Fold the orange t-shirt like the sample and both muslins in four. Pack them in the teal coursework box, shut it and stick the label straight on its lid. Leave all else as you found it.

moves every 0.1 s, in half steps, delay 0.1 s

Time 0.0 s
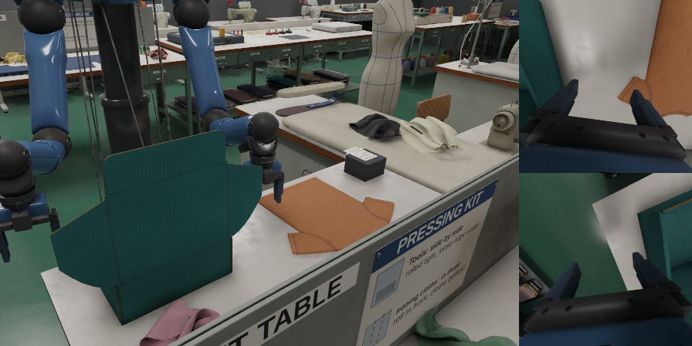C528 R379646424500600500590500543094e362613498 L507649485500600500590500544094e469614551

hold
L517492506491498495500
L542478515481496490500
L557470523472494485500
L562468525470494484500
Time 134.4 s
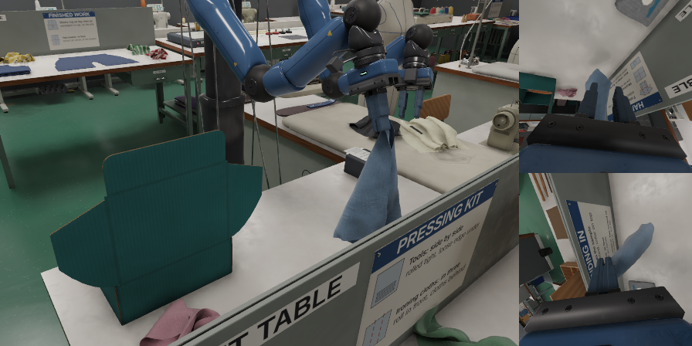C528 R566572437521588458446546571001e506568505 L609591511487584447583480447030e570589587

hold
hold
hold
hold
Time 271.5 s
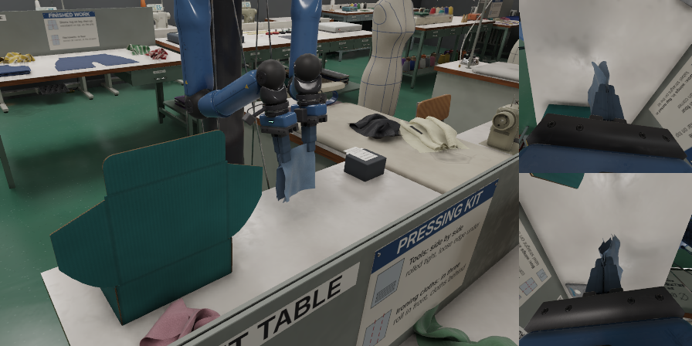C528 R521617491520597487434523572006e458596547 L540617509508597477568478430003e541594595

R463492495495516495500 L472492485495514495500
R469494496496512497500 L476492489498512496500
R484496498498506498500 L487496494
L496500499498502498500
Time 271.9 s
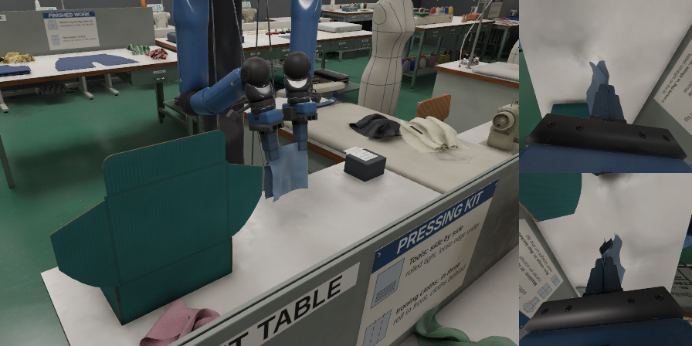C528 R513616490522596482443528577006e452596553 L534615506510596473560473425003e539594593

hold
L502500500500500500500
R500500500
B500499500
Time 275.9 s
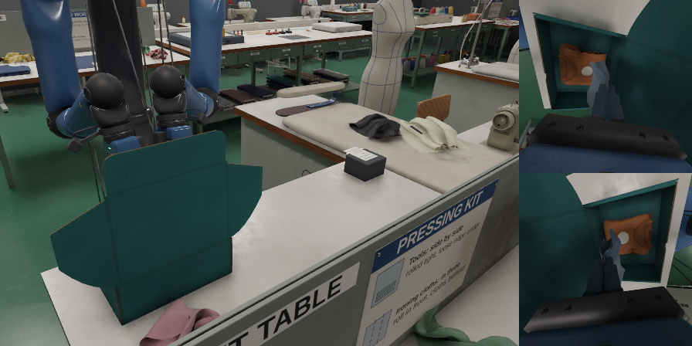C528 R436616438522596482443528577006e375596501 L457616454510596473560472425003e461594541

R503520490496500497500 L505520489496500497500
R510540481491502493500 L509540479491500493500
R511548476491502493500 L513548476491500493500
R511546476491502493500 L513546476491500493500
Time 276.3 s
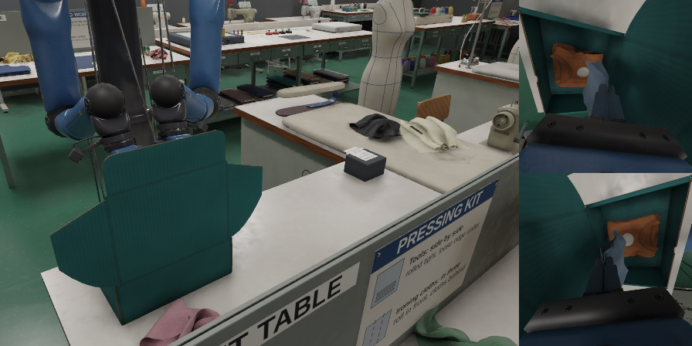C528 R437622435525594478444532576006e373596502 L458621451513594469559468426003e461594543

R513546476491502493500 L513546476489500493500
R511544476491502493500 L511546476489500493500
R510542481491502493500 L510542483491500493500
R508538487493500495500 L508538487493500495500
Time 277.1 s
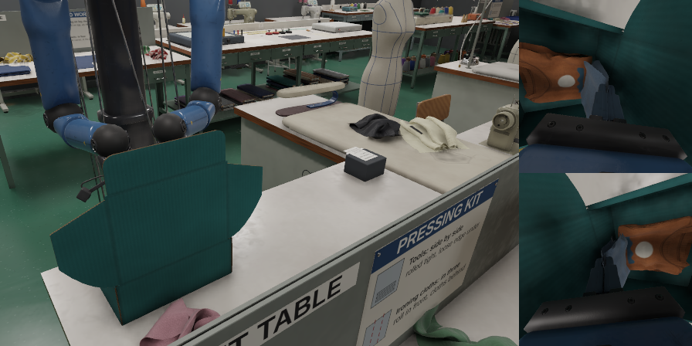C528 R442640427532589468449545573006e370595506 L463640443521589460557455431003e462595546

R495528505 L497528504
R484520520502500502500 L484520520502500502500
R479516529 L479516529
R479516529502500502500 L477516529502502504500
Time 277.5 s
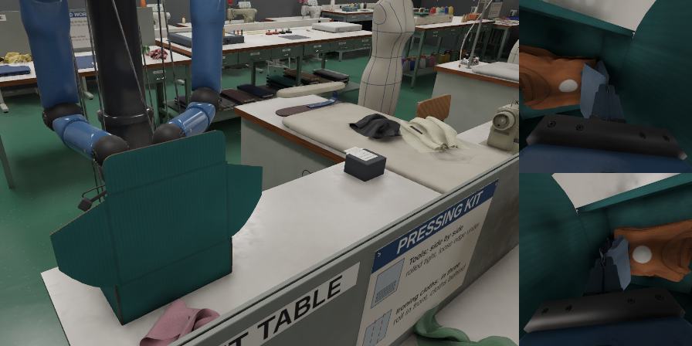C528 R440646429532589468449545573006e369595508 L461646445521589459557455431003e462595548

R477520529504500503500 L477518529504502503500
R478522531507500505500 L478522531506500503500
R478524531507500505500 L478526531506500503500
R479524529504498503500 L479524529505502505500
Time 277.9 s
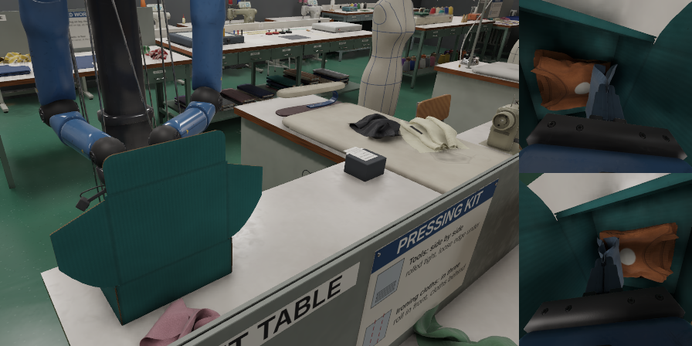C528 R435651436530591471448541575006e365594512 L456650452519591462558459430003e462596552

R486514518 L486514518
hold
hold
hold
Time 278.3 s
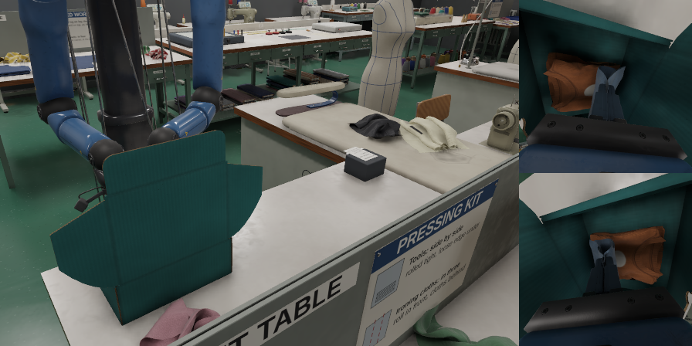C528 R433653439529592472446539575006e362593514 L454653455517592463558461429003e462596554

hold
hold
hold
R502500500
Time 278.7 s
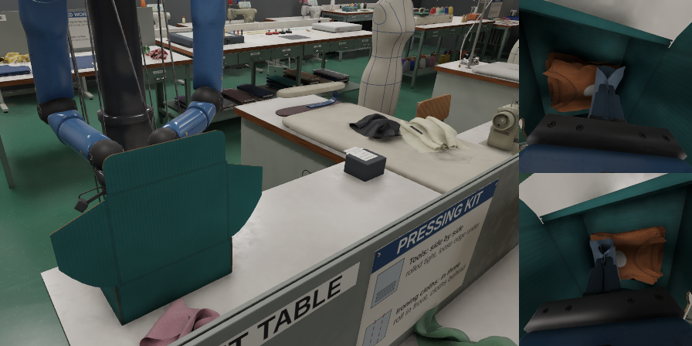C528 R433653439529592473446539575006e362593514 L454653455517592464558461429003e462596554

hold
hold
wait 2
R491516511504500503500 L491516511504500501500
R484532520509500507500 L485532522509500505500
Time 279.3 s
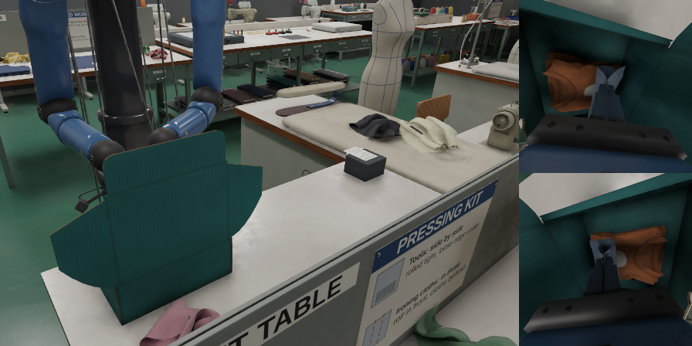C528 R433653439529592473446539575006e362593514 L454653455517592464558461429003e462596554

R481536525509500507500 L483536524509502507500
R483534524509500507500 L483536522509502507500
R485534522511498509500 L485534522511502509500
R486532518513498510500 L484530520513502510500
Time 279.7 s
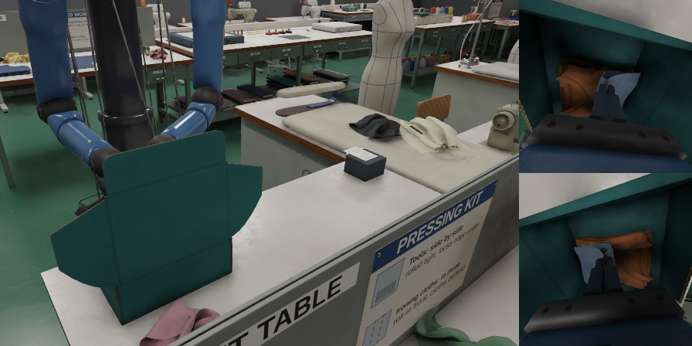C528 R430661444524595479445532577006e362593514 L451661460513594469559468426003e462596555

R486528518515500510500 L486528518516500512500
R486526518515500510500 L488528518516500512500
R490522513513498510500 L490522513513502510500
R493516509511498509500 L491516509511502507500
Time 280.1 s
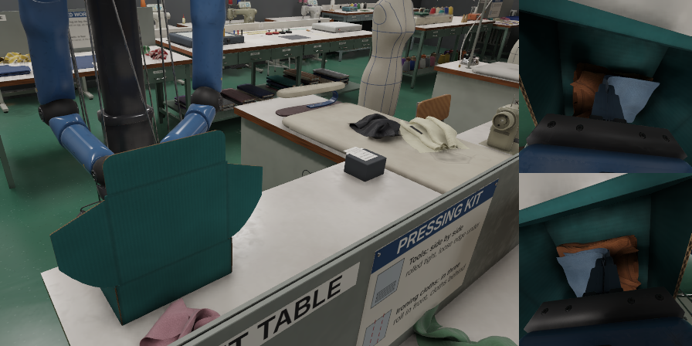C528 R426667448517598489442519579005e364594512 L448667464504598480561481423003e462596552

R493512509509500507500 L493512509509502507500
R493512509507500505500 L495510509507502507500
R497508504504500503500 L497506504504500503500
R500500500502500502500
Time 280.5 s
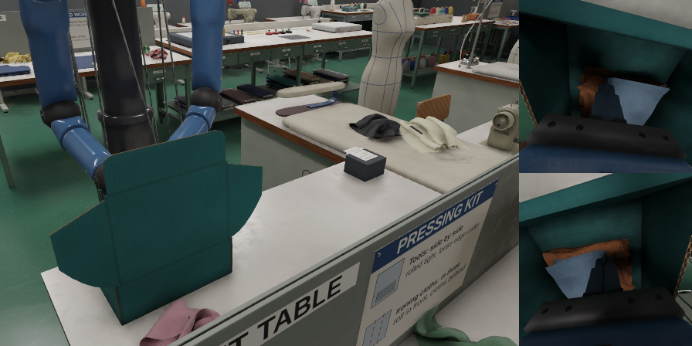C528 R425671450511599496441510580005e366594510 L446670466499599487560490421003e462595550

R500498500
L500500502
hold
hold
R500500502
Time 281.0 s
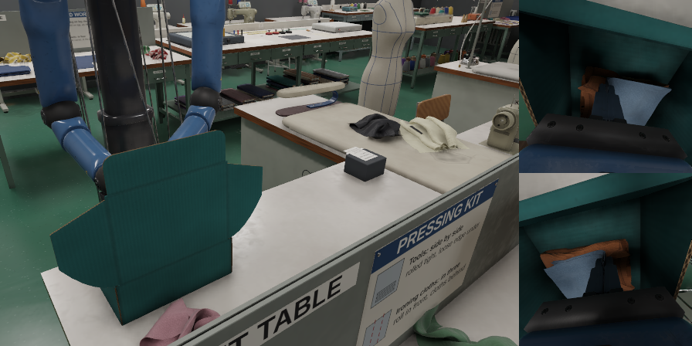C528 R425671450511599497441509580005e367594510 L446671466499599487561491421003e462595550

L502502500
hold
R498500500
hold
R500500500
hold
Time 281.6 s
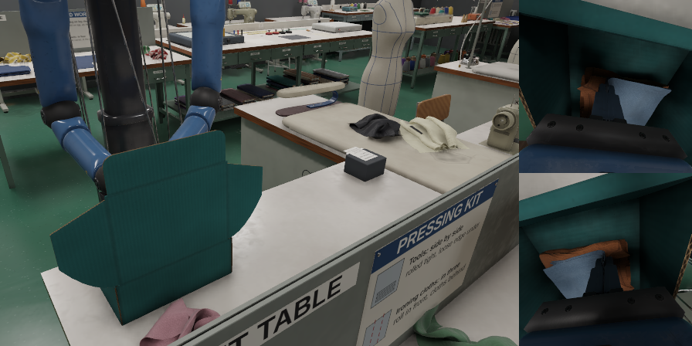C528 R425671450511599497441509580005e367594510 L446671466499599487561491421003e462595550

hold
L498498502502500502510
R498498502502500502510 L498498502502500502513
L498498502
R498498502502500502511 L498498502502502502500
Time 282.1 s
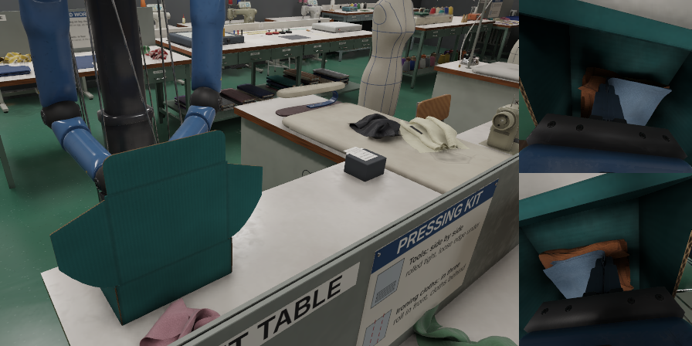C528 R425671450510599498441507580005e367594510 L446671466498599488561492421010e462595550

R497498504502498502500 L497498504504502503500
R495496507504498503500 L495498507504500503500
R493496509506500503500 L495496509504500503500
R495496509506500503500 L495496509504500503500
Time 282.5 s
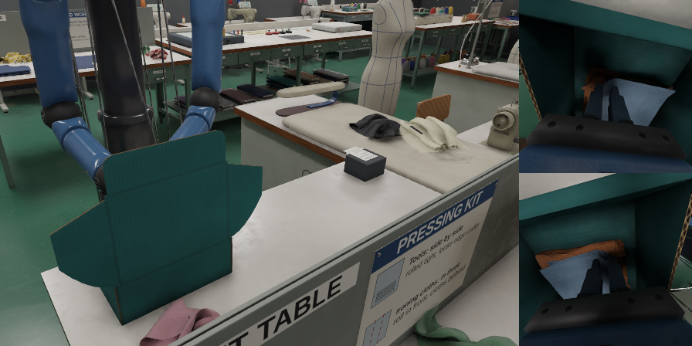C528 R424670451508600501440504580016e367595509 L445670467496600491561496421016e462595549

R493494511504500503500 L493494511504500503500
R491492511502500504500 L491492511504500503500
R491492511502500504500 L491490511504502503500
R491490511504500503500 L491490511504502503500
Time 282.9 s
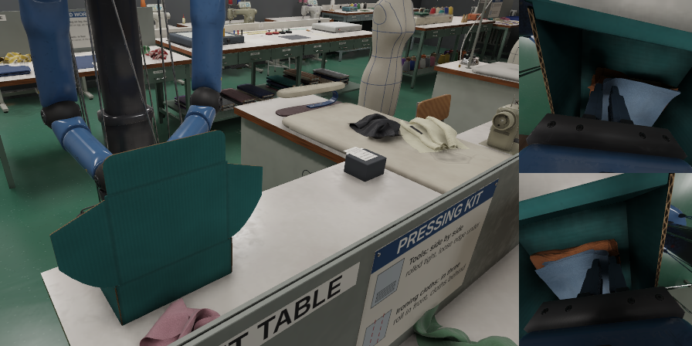C528 R422669454506600504440500580016e367594510 L443669469493600494560500420016e462595550

R493486509 L491486511
R493482509502500502500 L493482509502500502500
R493482509502500502500 L493482509
R493480509 L495480507
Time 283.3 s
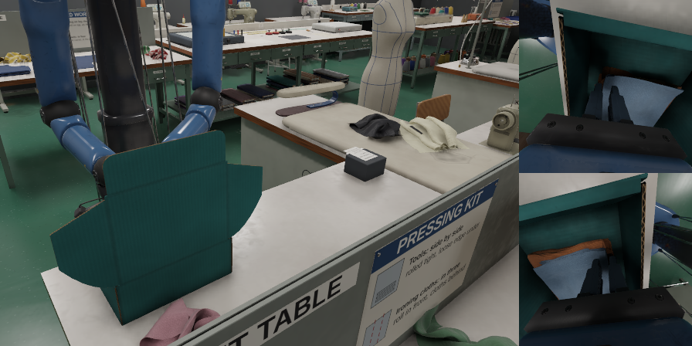C528 R420666456504600506440497580016e366594511 L442666472491600497560503420016e462595551

R498466502 L498466502
R503450496498500498500 L503450496498500498500
R505444493496500497500 L505444493498498496500
R507444491496500497500 L507444491498498496500
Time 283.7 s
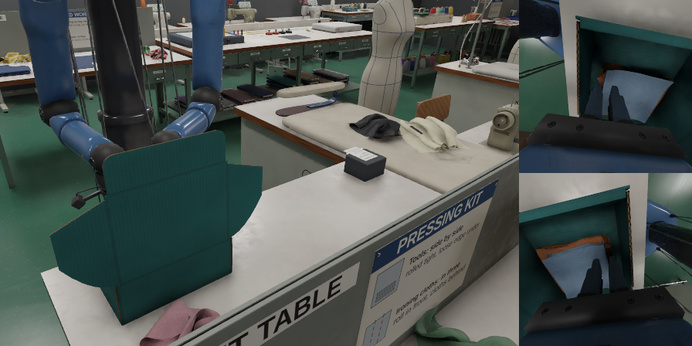C528 R420657456505600505440499580016e365594512 L442657472492600496560501420016e462596552

R514446482493500495500 L512446482493500495500
R521448473491500493500 L521448473491500493500
R522450469491500493500 L524450469489498493500
R523454471491502493500 L523454471489498493500
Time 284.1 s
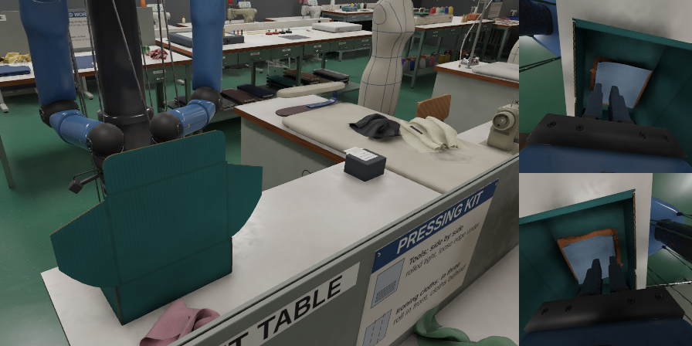C528 R424645451509600500440506580016e365594511 L445645467496599490561495421016e462596551

R514472482493502495500 L514472482493500495500
L503490494
R500498500
hold
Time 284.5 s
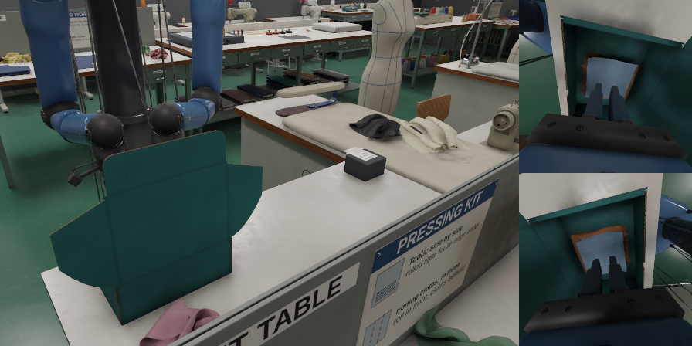C528 R426640448512599496441511580016e367594510 L447640464499599486561490421016e462595550

R500498500 L502498502500498500500
R502490498494500497500 L513484508498486502500
R503482494487500494503 L524468515497476506496
R501478494483500492500 L528462517497472508500
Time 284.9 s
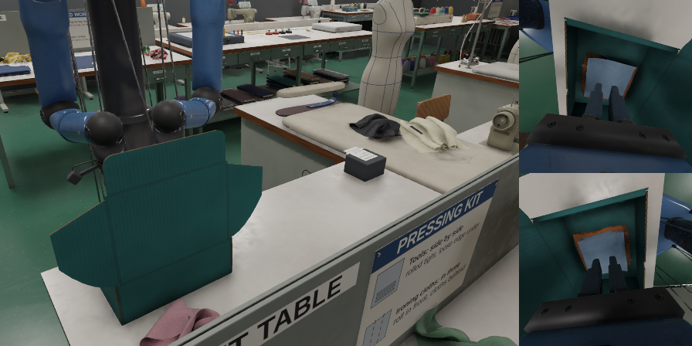C528 R426639447514599493441514580016e366594510 L449638465499599485566490426016e462595551

R501476494483500492500 L529462519497470506494
R501476494483502492500 L527462519497470506500
R501478492483502490504 L530466516497470508500
R503486492483500490500 L538484517501470512500
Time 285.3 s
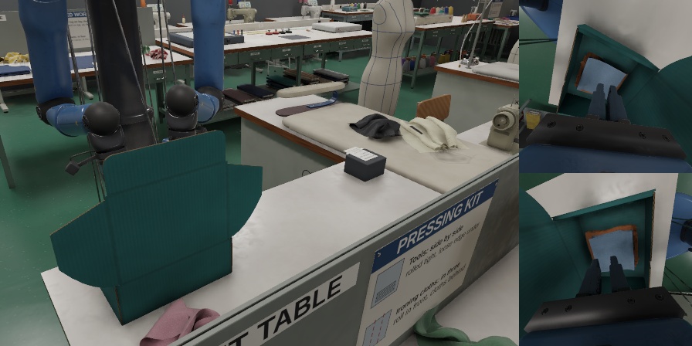C528 R427634446520596480443528577020e362593514 L456629469496598482582492443010e464596555

R503494494485500490500 L549502520506470515500
R503498496482500488500 L553510522506470517500
R503498496482500488500 L553512524506472517500
R502496498482500488500 L551510524506472517503
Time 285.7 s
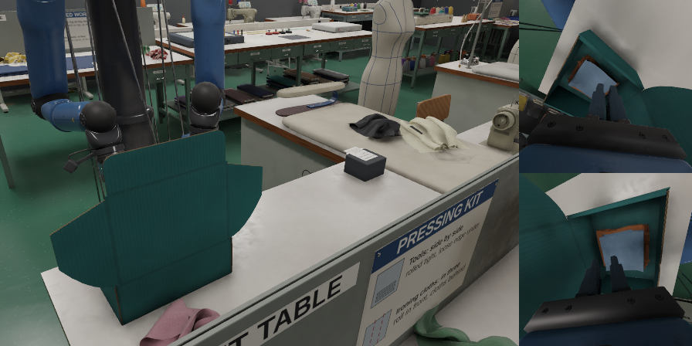C528 R427632445528591468446542573020e356590519 L466630474488598484593505463010e465596559

R502496498482502488500 L551510522506470517503
R501496496482502488500 L551510522506470517503
R503498496482500488503 L553510522506472519503
R503498496482500488500 L553508522506472519495
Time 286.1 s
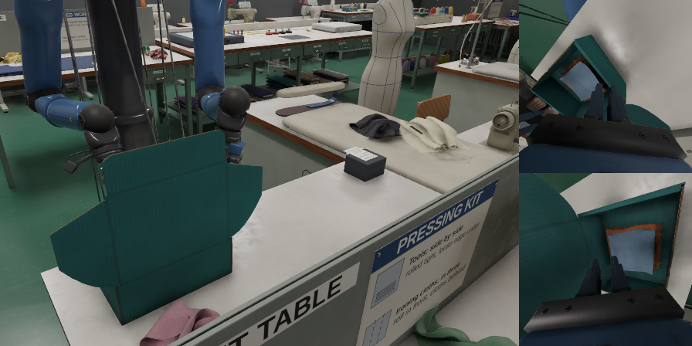C528 R428632444535583456451556567020e350587523 L478632479478596484597520485013e465596560

R503496496482500488500 L553508522506470517500
R501496496482500488500 L553508520506470517500
R500496498482500488500 L553510520506472517500
R502496498482500488500 L551508520506472517500
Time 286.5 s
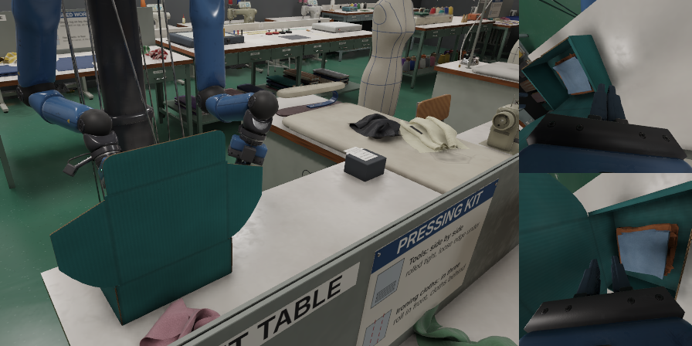C528 R429631443542573446457569558023e344584526 L489634483468593483594534507006e466596559

R502496498485500490500 L551510520504470518500
R502498498491500493500 L550514512500470516500
L545518504494472515500
R500498500498502500500 L543520503490474513504
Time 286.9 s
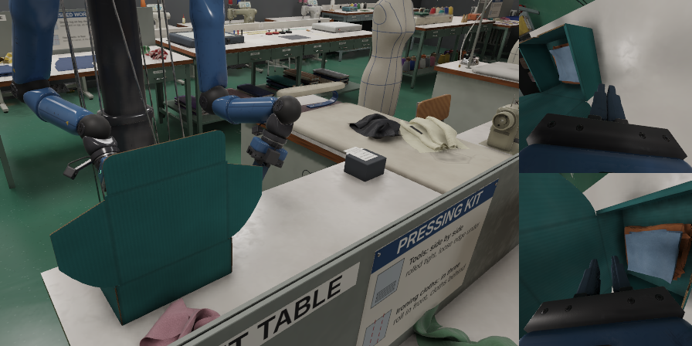C528 R429630442547564440461576552023e340582527 L500636487460588475584546528006e468596557

L543520503490474513503
R500500500500500500500 L545520502490472515503
L545520502490472515503
L545518502492472513500
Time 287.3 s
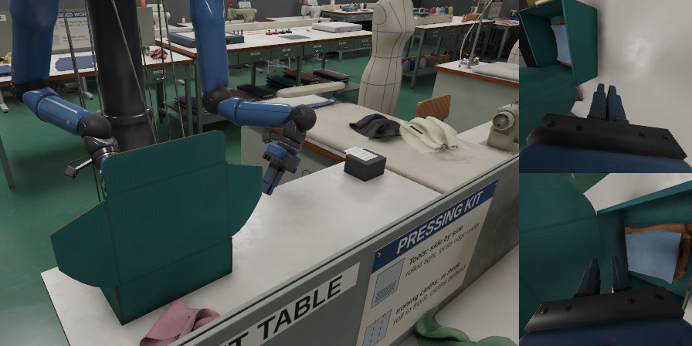C528 R429630442546564439461577551023e339582527 L510641487457581460571558540008e470596557

L544518500492472513492
L545520502490472515500
L545520502490474515500
L547518502490474513500
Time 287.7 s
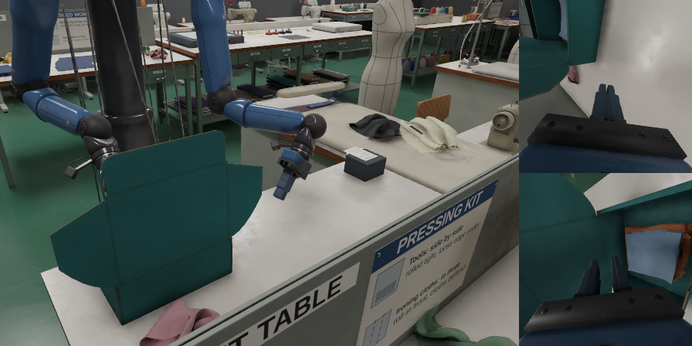C528 R429630442546564439461577551023e339582527 L520645488458572445554569548000e474596557

L547518502490472513500
L545520502490472515500
L547518502492472515500
L547518504492472513500
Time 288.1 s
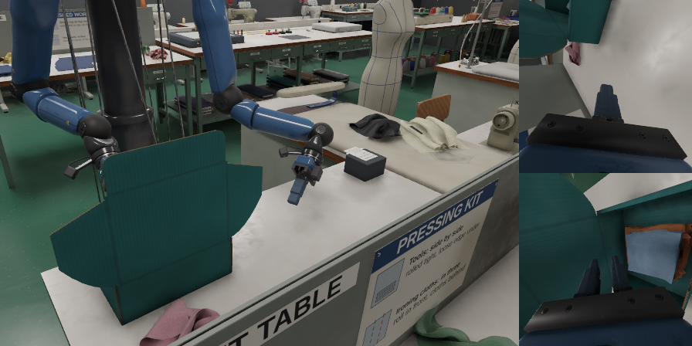C528 R429630442546564439461577551023e339582527 L530650488463562431535578552000e479595556

L545518504492474513500
L527512503495484509500
L508502501498494502500
hold
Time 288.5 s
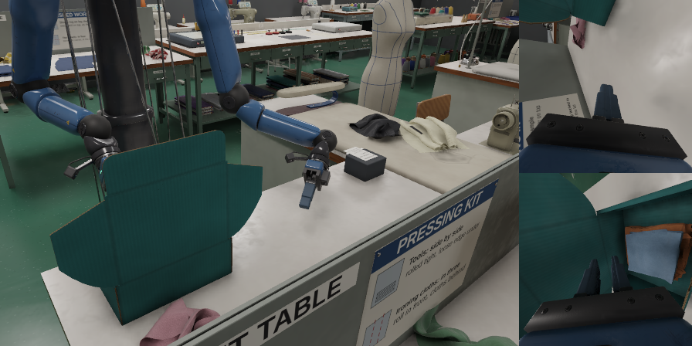C528 R429630442546564439461577551023e339582527 L538653489469556423521583552000e484594556

hold
hold
hold
L500500498
hold
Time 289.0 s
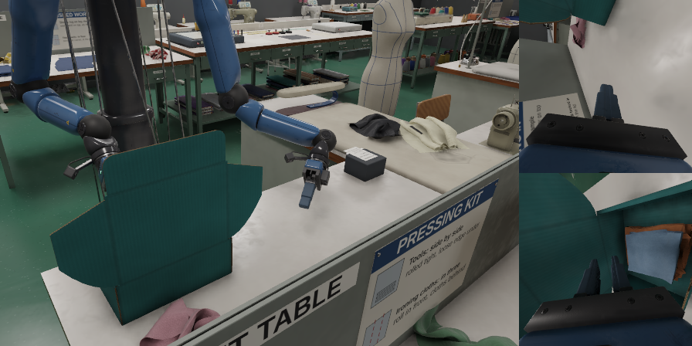C528 R429630442546564439461577551023e339582527 L537652489469556423521583552000e483594556

hold
hold
B500501500
R500500498 B500501499
L500500500 B500502498
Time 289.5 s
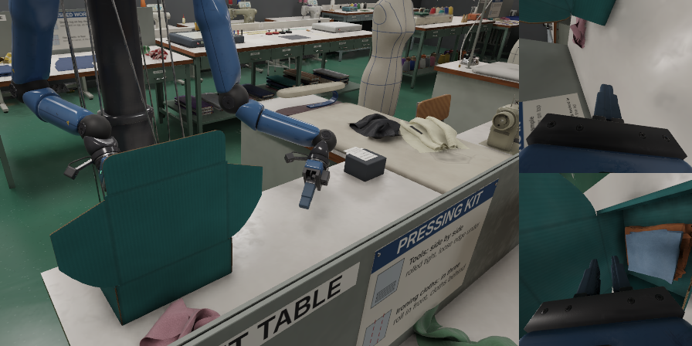C528 R429630442546564439461577551023e339582527 L538652489469556423521583552000e483594556

R501498496500498500500 B499503497
R501498494 B499504496
R501500494500498500500 B499505494
R501500494500498500500 B499506493
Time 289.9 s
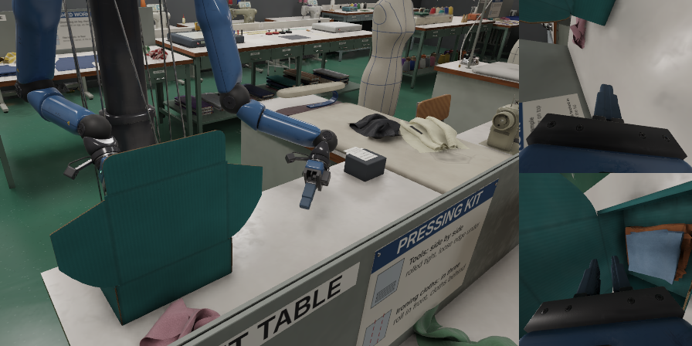C528 R429630442546564439461577551023e342582530 L538653488468556424521583552000e484594556

R501500492500496500500 B498507493
R501500492500496500500 B498508492
R501500490500496500500 B498509490
R503498490500496500500 B499510489
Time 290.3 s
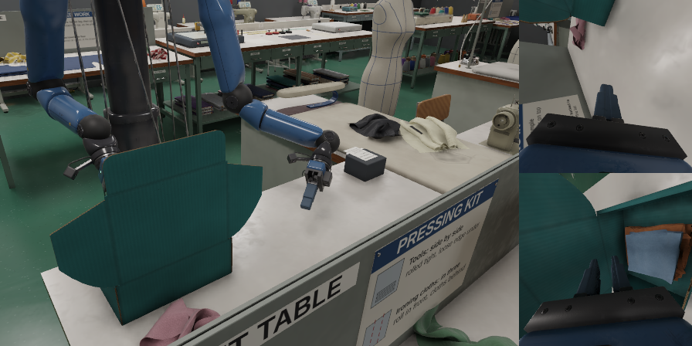C528 R429630442546564439461577551023e347583535 L539653488467556424523583551000e486594557

R502498488500496500500 B498510489
R504500485500496500500 B498511488
R504500485500494500500 B498512487
R502498486500494500500 B498513486
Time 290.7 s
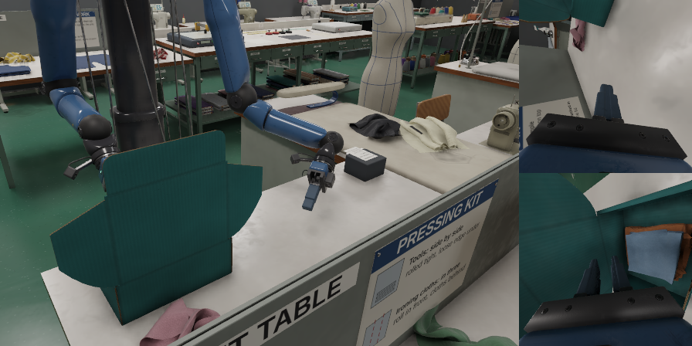C528 R429630442546564439461577552023e354584542 L540653486464556426524583551000e490594557

R502498484500494500500 B497513486
R502500484500494500500 B497514485
R502500484500494500500 B497514485
R504500481500494500500 B497515484
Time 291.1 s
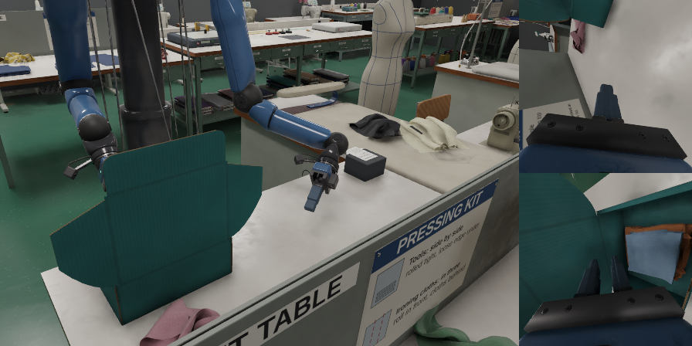C528 R429630442546564439461576551023e363586548 L541653485461556427527583549000e494594558

R503500479500494500500 B497515483
R503500479500494500500 B497516483
R503498479500492500500 B497516483
R504500481500492500500 B497516482
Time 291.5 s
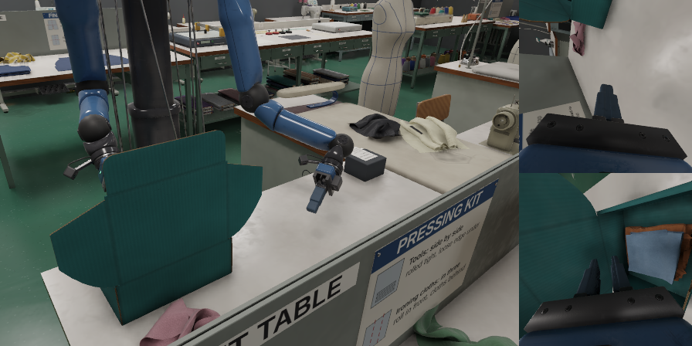C528 R429630442546564439461577552023e373588552 L543653484457556429529583548000e499594559

R504500481500494500500 B497516482
R503500479500494500500 B497517482
R503498477500492500500 B497517482
R503500479500492500500 B497517482
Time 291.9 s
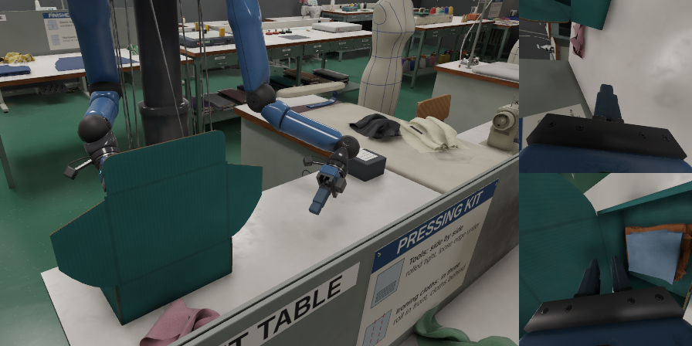C528 R429630442546564439462577551023e382590555 L544653482453556432532583546000e505594559

R503498479500494500500 B497517482
R503500479500494502500 B497517482
R503500479500492500500 B496516482
R504500481500492500500 B496516483
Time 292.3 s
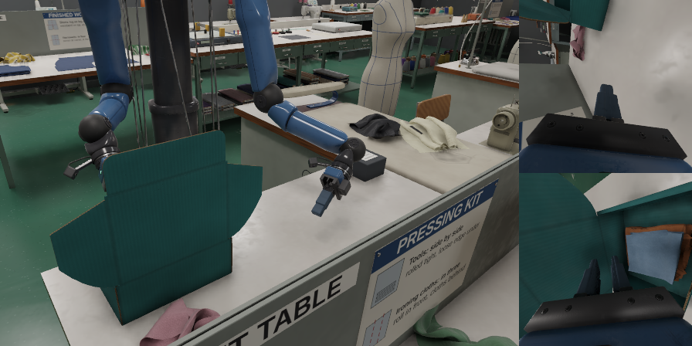C528 R429630442546565439461576552023e390592557 L546653480449556435534583544000e511594560

R502498482500494500500 B497516483
R502500482500494500500 B498515483
R503500479500494500500 B497515483
R504500481500494500500 B497515484
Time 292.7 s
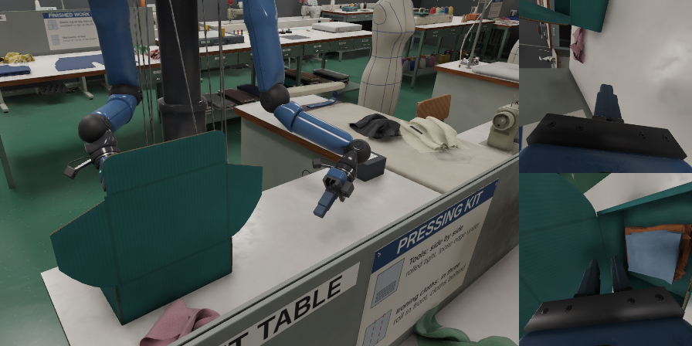C528 R429630442546564439461577552023e397594558 L546653478446556437537583543000e516594559

R502500484500494500500 B497514485
R502498484500494500500 B498513486
R502498484500494500500 B498513486
R502500486500494500500 B498512487
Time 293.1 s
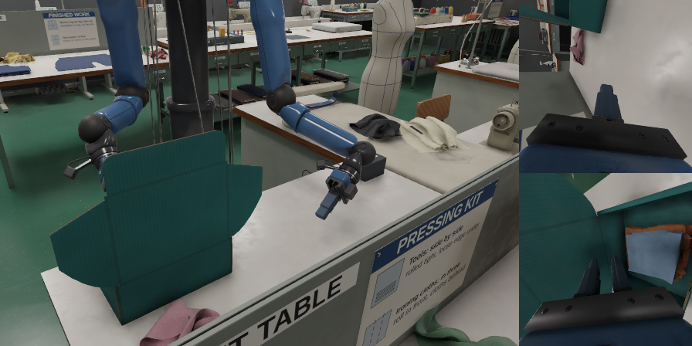C528 R429630442546564439461576552023e402595558 L548653476443556440539583541000e521594559

R502500486500496500500 B497511487
R502500488500496500500 B497511488
R501500490500496500500 B498510489
R501498490500496500500 B499509491
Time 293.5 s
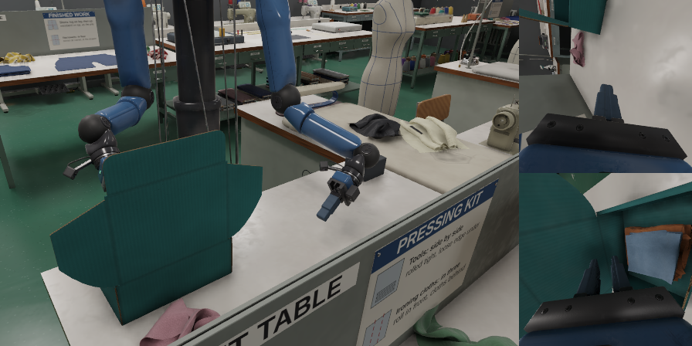C528 R429630442546564439461576552023e406595558 L548653475441556442540583539000e525594559

R501500490500496500500 B499508492
R501500490 B498507492
R501500492500498500500 B498506493
R499500494 B499505494
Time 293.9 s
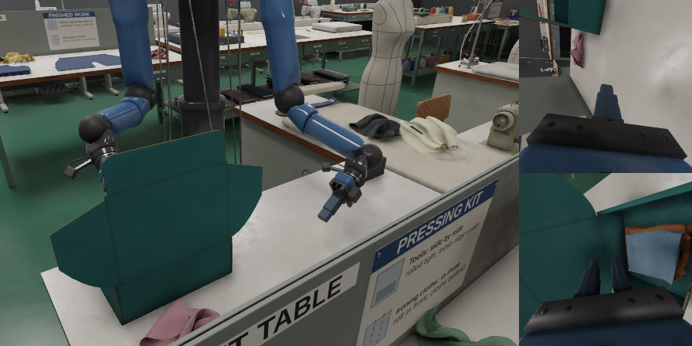C528 R429630442546564439462576552023e409596558 L549653474439556444541583538000e528594558

R500498496500498500500 B499505495
R501498496500498500500 B499504496
hold
B500501499
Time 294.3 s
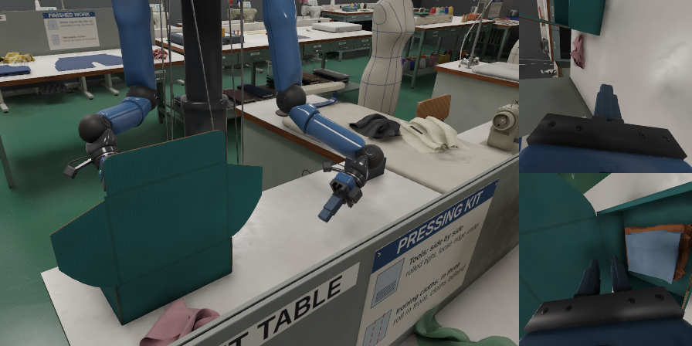C528 R429630442546564439461576552023e410596558 L549653474439556445542583538000e530594558

hold
hold
hold
R500500500
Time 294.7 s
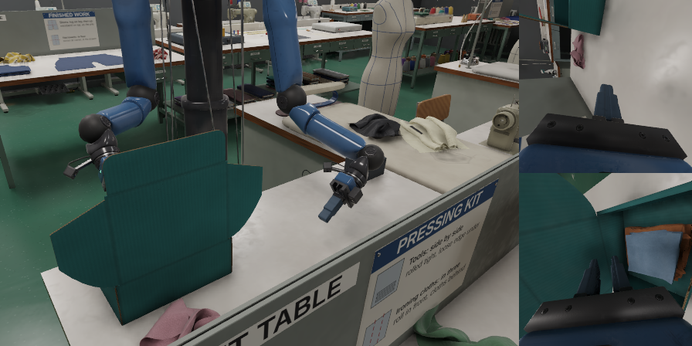C528 R429630442546564439462576552023e410596558 L549653473439556445542583538000e530594558

R500500500
hold
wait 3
R500498500e500506500 L500498500e498506502
Re500512500 Le496512502
